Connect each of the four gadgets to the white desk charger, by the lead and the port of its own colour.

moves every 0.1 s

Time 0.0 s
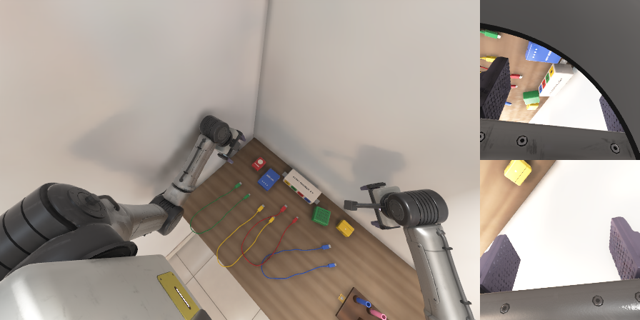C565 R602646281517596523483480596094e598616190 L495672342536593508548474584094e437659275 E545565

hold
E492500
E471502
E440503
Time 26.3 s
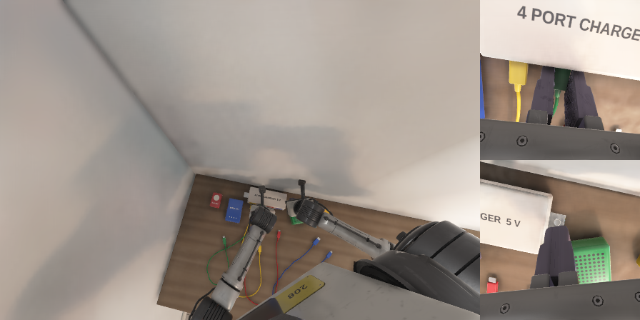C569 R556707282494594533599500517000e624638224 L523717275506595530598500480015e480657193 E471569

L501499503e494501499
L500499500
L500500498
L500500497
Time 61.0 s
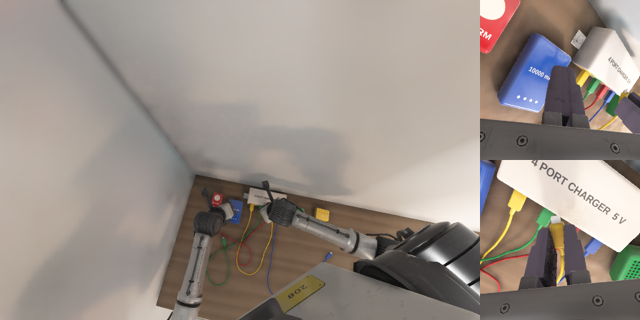C569 R529704276488597520586500551012e609649234 L491704278538581545581447525000e458659178 E471569

L511496502500491491500
L507498502500494494500
L504499501
hold
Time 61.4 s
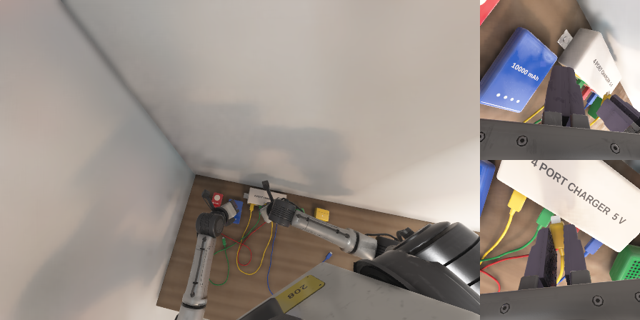C569 R529704276488597520586500551012e609649234 L494704279541578548575442531000e463660177 E471569

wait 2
B500500498
B500500490
B500500479
B500500468
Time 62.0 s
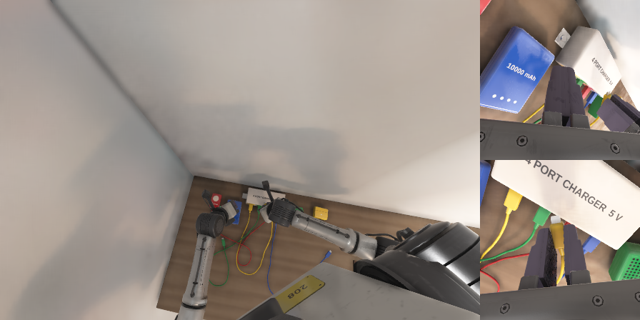C569 R528704276488597520586500551012e609649234 L494704279541578548575442531000e463660177 E471569

B500500458
B500500448
B500500440
B500500432
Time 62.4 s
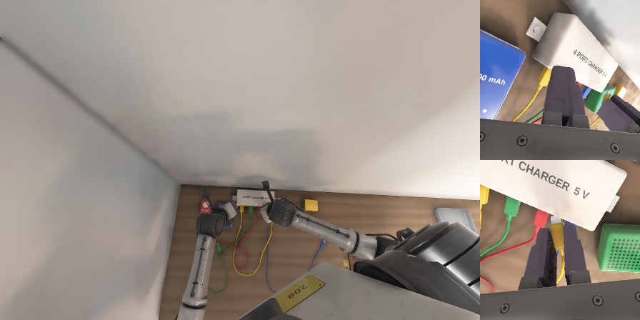C569 R529704276488597520586500551012e609649234 L494704279541578548575442531000e463660177 E471569

B500500427
B500500423
B500500420
B500500418
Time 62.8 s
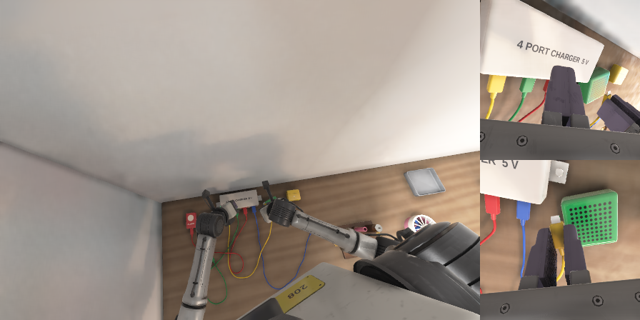C569 R529704276488597520586500551012e609649234 L494704279541578548575442531000e463660177 E471569

B500500419
B500500422
B500500425
B500500430
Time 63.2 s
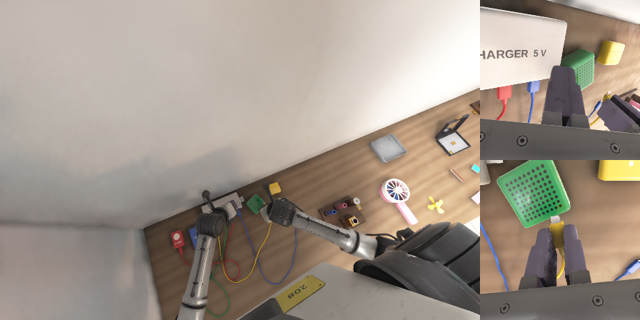C569 R529704276488597520586500551012e609649234 L494704279541578548575442531000e463660177 E471569

B500500437
B500500445
B500500453
B500500463
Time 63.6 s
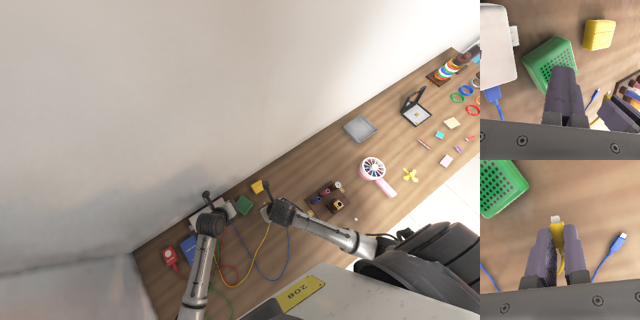C569 R529704276488597520586500551012e609649234 L494704279541578548575442531000e463660177 E471569

B500500474
B500500485
hold
hold
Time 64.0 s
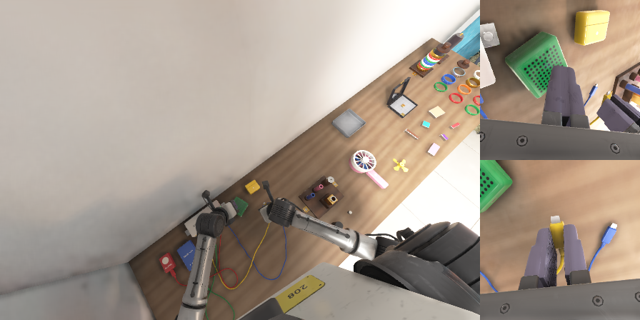C569 R529704276488597520586500551012e609649234 L494704279541578548575442531000e463660177 E471569

hold
hold
R500505504500499500500 L504501505500500498500
R499511508500498500500 L509502512501501496500
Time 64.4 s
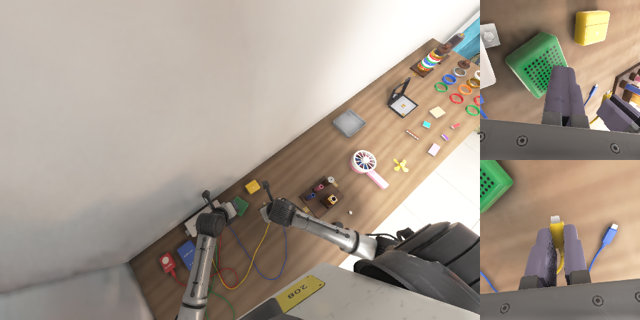C569 R528705276488597520586500551012e608649234 L494704280542578547574441531000e463660177 E471569

R498519514500496500500 L515504522501502493500
R497525518500496500500 L520505530501502490500
R495526519500496500500 L524506535502502488500
R493523517 L526506536502503488500
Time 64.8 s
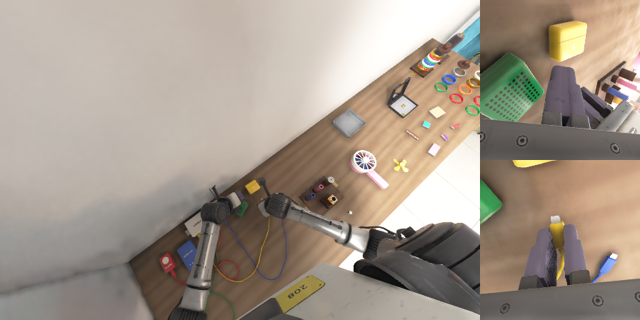C569 R527715283487597520583500556012e605651240 L502706291553570548567431528000e465659190 E471569

R492516514 L525506534502503489500
R492510512 L522505531502502490500
R494505509 L515506520501501493500
R496502506 L507508509500501496500
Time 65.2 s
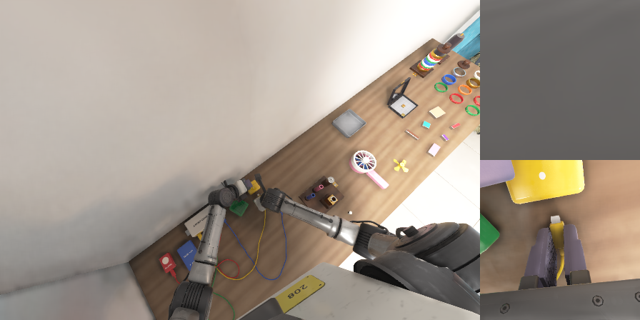C569 R524720288487597520583500556012e600653243 L511708304564561548557421524000e468657205 E471569

L503511504500500498500
R499500500 L503513505500500498500
L503513505
L501513501500500499500
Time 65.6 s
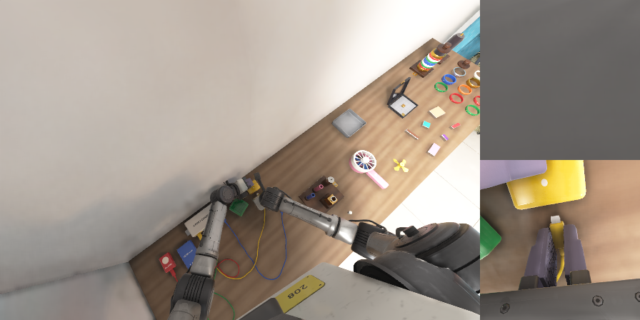C569 R523720289487597520583500556012e600653244 L512713306566559547555420523000e469655210 E471569

L500512496
L499511493
L499513492
L499514491
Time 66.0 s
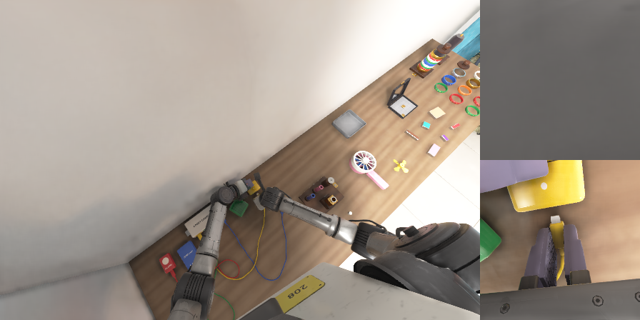C569 R523720289487597520583500556012e600653244 L512715306567556548553418523000e469655210 E471569

hold
L499514490
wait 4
R501500495
R501500494
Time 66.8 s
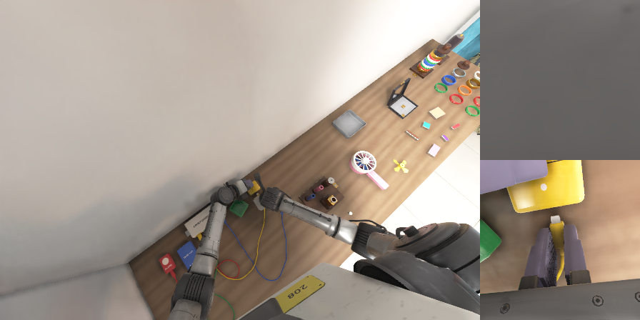C569 R523720289487597520583500556012e600653243 L512715306567556548553418523000e469655209 E471569

hold
hold
hold
R498501498 L499515490
R497501499501499500500
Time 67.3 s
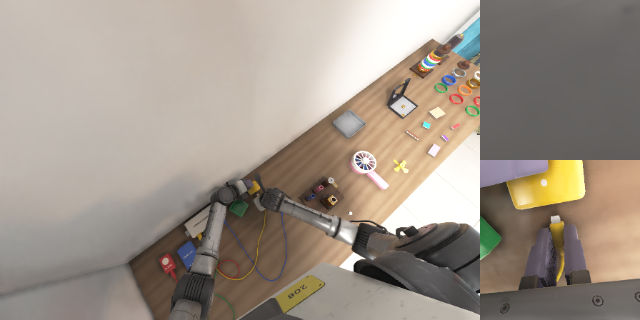C569 R523720288487597520583500556012e600653243 L512715306567556548553418523000e469655209 E471569

R496501502
R496501503 L499516489
R494500505500500501500
R493500506
